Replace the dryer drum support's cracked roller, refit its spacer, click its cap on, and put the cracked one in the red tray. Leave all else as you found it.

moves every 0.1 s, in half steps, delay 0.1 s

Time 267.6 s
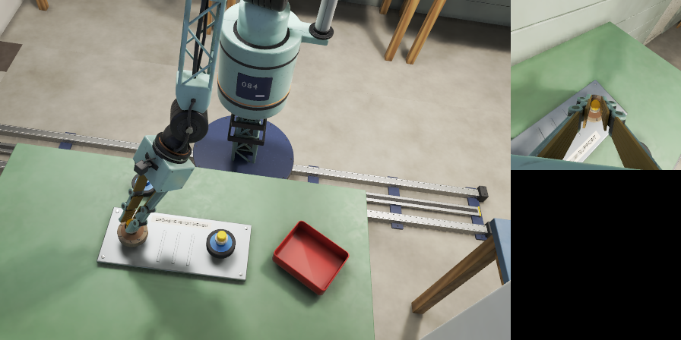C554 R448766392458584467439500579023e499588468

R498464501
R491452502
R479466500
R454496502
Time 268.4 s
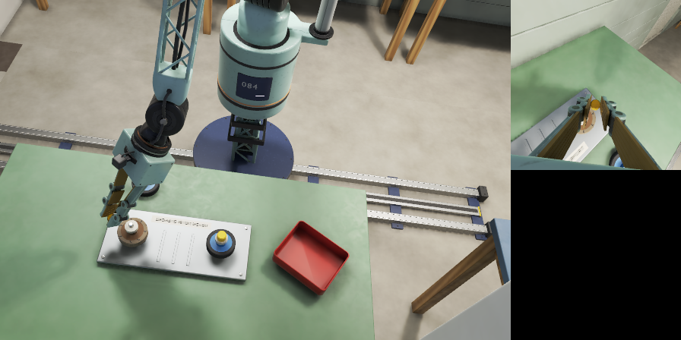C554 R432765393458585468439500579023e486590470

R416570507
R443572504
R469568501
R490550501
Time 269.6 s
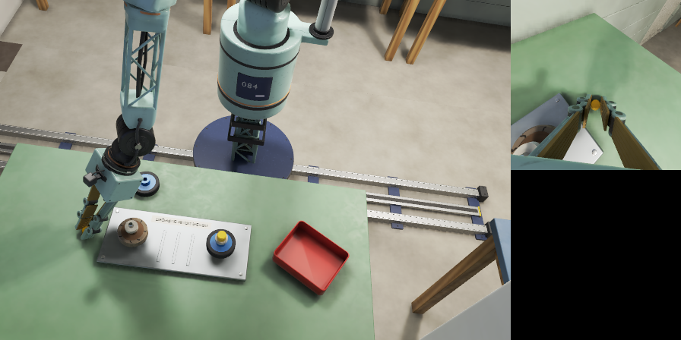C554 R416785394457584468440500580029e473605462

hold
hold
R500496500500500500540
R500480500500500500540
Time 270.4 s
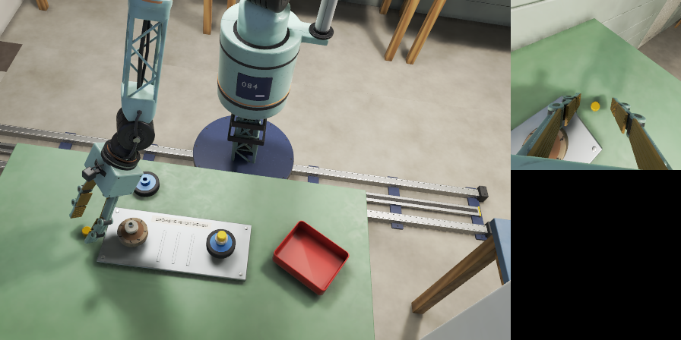C554 R417774394457584467439500579084e478595469

R570424492503496497500
R590446491503494497500
R601462492503494497500
R596480491503494497500
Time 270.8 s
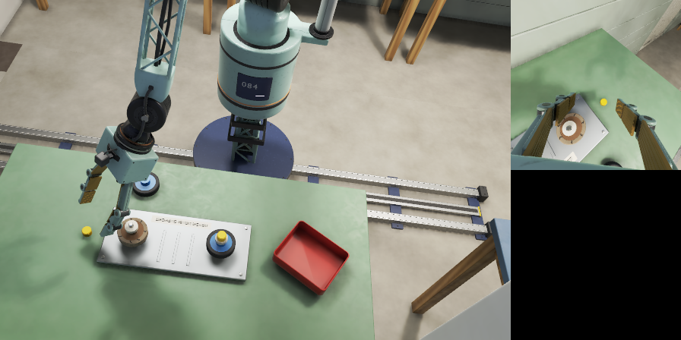C554 R433760393459585467437500577104e492584475

R582494490505494496500
R554522495
R530546498
R508560501
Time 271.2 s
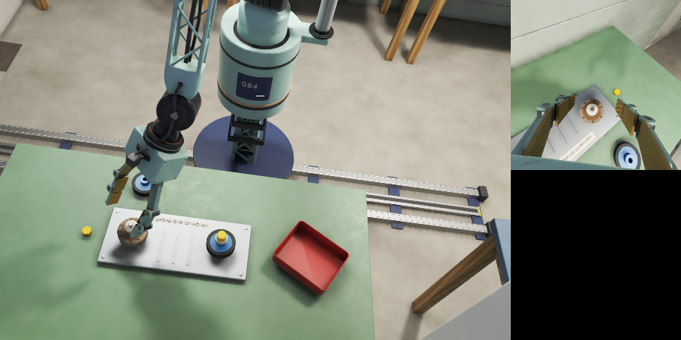C554 R447759391461586467435499576104e498583474

R503560500
R500558500
R502554499499498498488
R500542500
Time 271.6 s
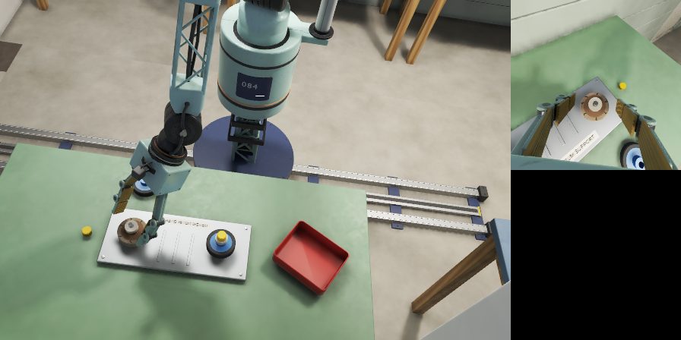C554 R448773391462586467434499575104e495593464

R500526500
R500512500
hold
hold
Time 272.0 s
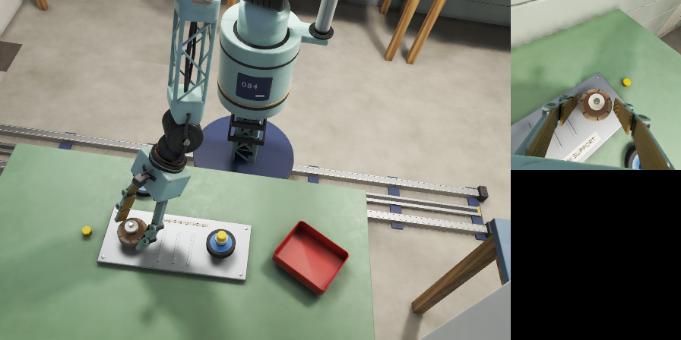C554 R448778391462586467434500575092e494595462

R500500500500500500477
hold
hold
hold
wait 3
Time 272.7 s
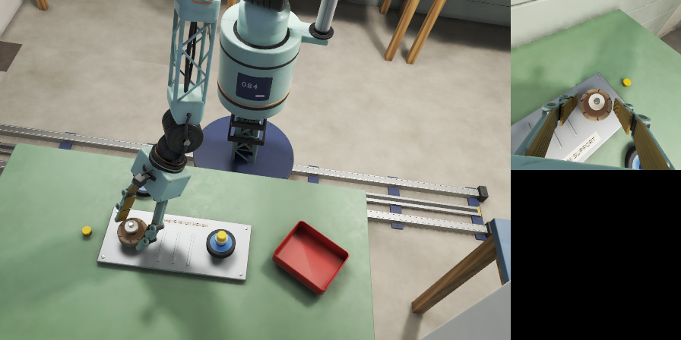C554 R448778391462586467434500575083e494595462

hold
hold
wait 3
R500480500
R500458500
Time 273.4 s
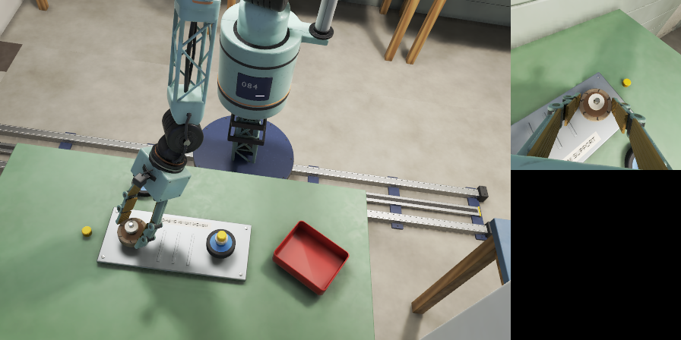C554 R448778391462586467434500575079e494595462

R500438500
R500434500
R503432503
R508434509
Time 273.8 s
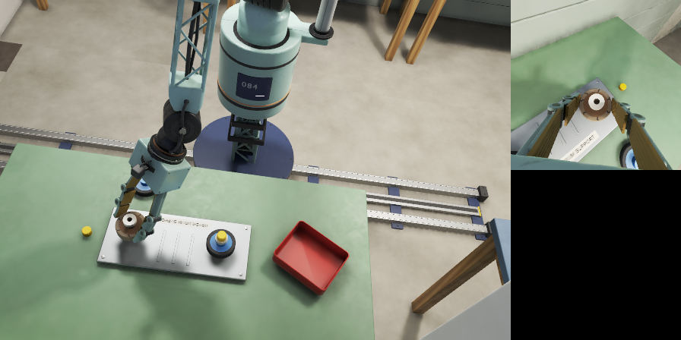C554 R448765391462586467434500575079e498585471

R527458525500498500500
R548484543500496500500
R564508556500494500500
R572528565503494500500
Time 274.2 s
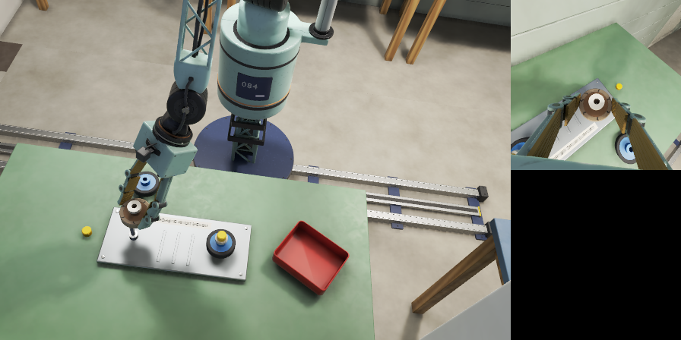C554 R455757398463586465432501573079e503578478

R574540568503494500500
R577544571502492499500
R578544575503492497500
R578544572503492497500
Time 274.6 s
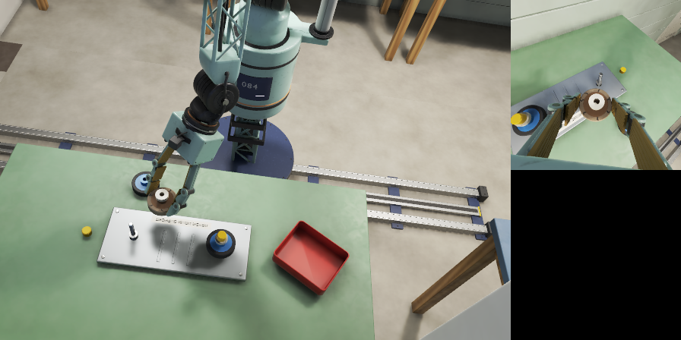C554 R471765412464585462428500570079e510579475

R576550569504492499500
R568560563504494499500
R550566546503496497500
R528566526
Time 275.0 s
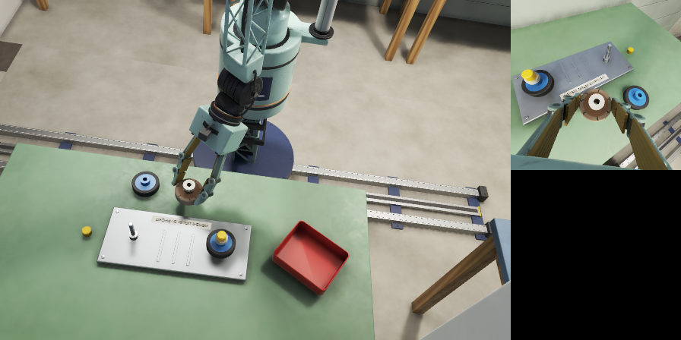C554 R486776426466586461425500566079e517587464

R510552512503498497500
R503532503
R501512502
R500504500
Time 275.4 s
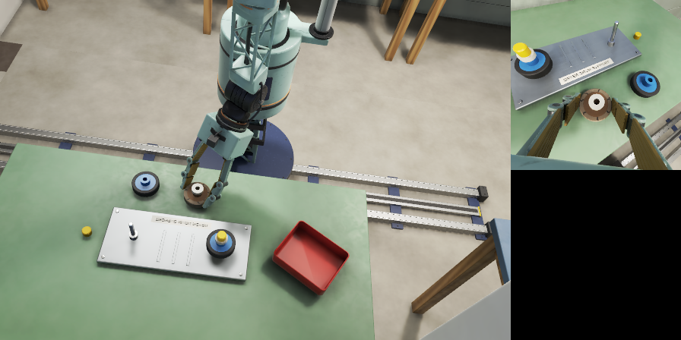C554 R489785428467586462424500565079e517594458

hold
hold
R500502500500500500515
hold
hold
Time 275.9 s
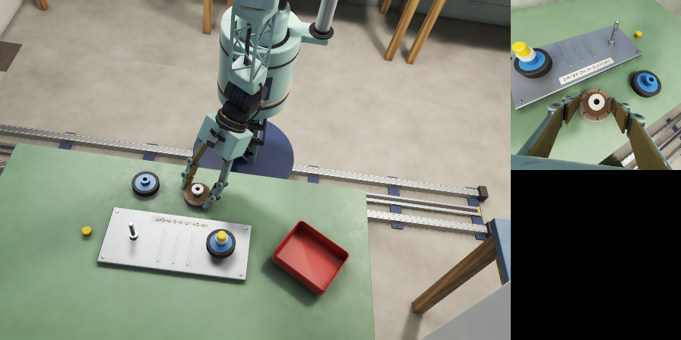C554 R489785428467586462424500565080e516594457

hold
hold
hold
R500492500500500500510
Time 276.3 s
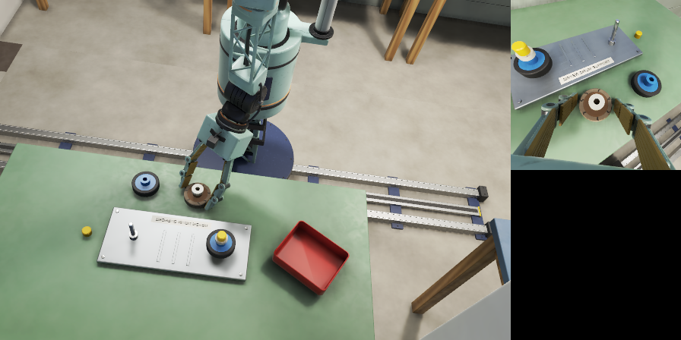C554 R489785428467586462424500565094e516594457

R498474501
R490454504500502500500
R468436506500504500500
R441434511500508500500
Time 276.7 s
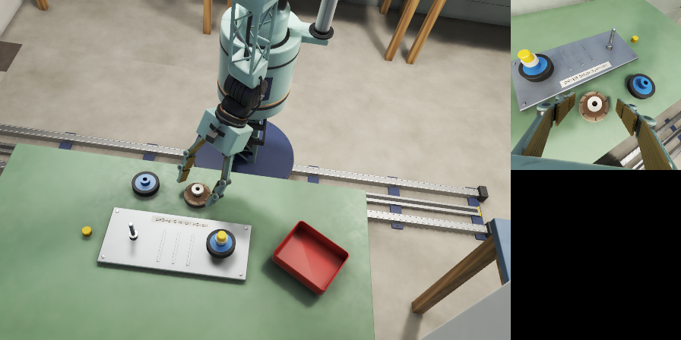C554 R487779429467586462425500566104e516589462

R415448515500512500500
R397472518500514500500
R389488519500514500500
R394496521500514503500
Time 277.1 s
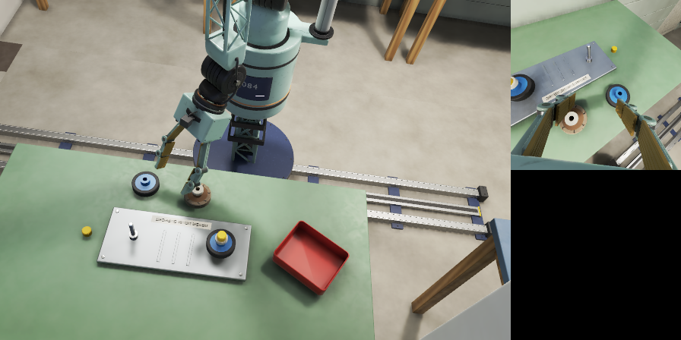C554 R466769432464587465431501572104e501579478

R407502517500514503500
R427512513500512503500
R457524508
R481528503
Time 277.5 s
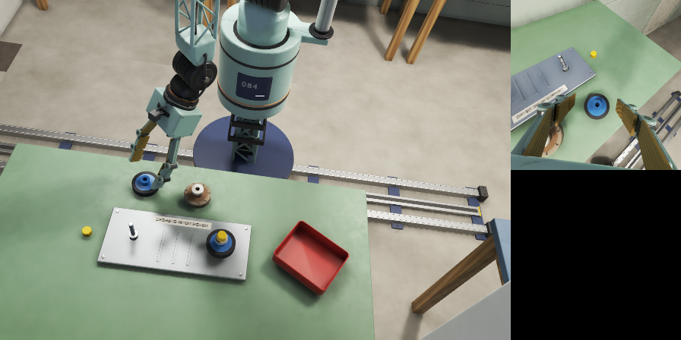C554 R451771435462587467436501577104e491580480

hold
R501506502
hold
hold
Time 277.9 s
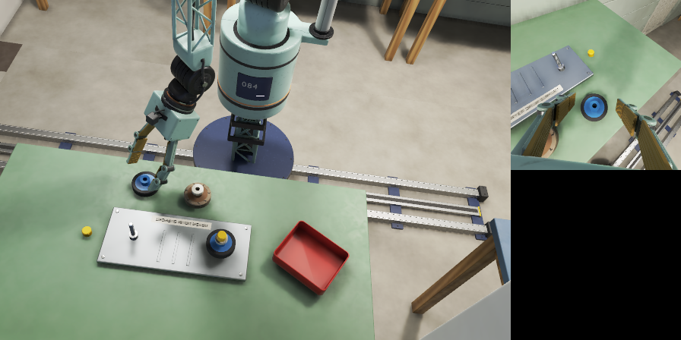C554 R450774436461586468436500577104e489584476

hold
R502514499
R500532497
R500546497
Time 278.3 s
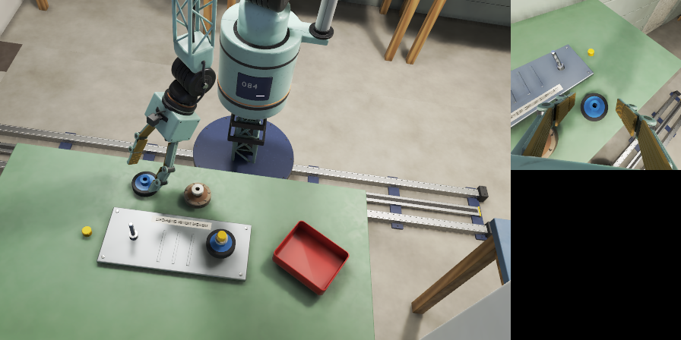C554 R450777435461586468436500577104e488587473

R500548500500502500488
R501536502
R500522500
R501508502
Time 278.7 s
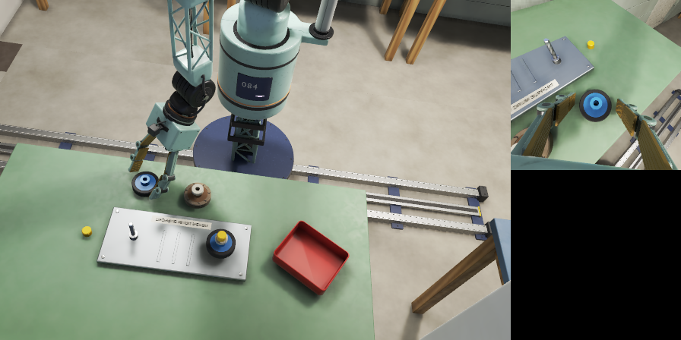C554 R450785435461586468437500578095e485594467

R500504500
hold
R500500500500500500477
R500500500
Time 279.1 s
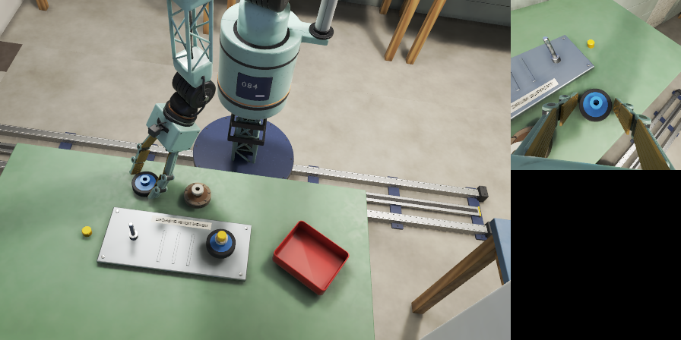C554 R450785435461586468437500578083e485594466

hold
hold
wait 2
R502480499
R500458494
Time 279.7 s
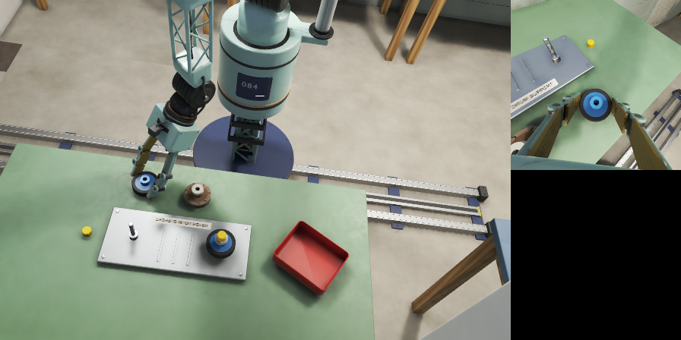C554 R450785435461586468437500578078e485594466

R500434479500498500500
R497424457
R496426434500496500500
R496434416500496500500
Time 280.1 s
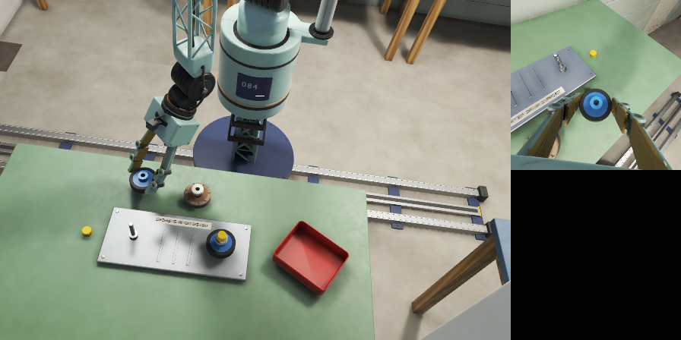C554 R450774431461586468436500577078e490584475

R494450402500496500500
R496458398497494500500
R495464396496494501500
R493468400496494501500
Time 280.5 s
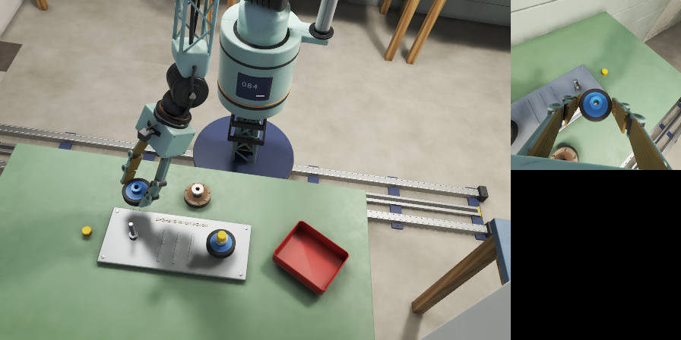C554 R449761409463587468434499575078e497579479

R494478413
R495492433497496503500
R496508459
R497520481
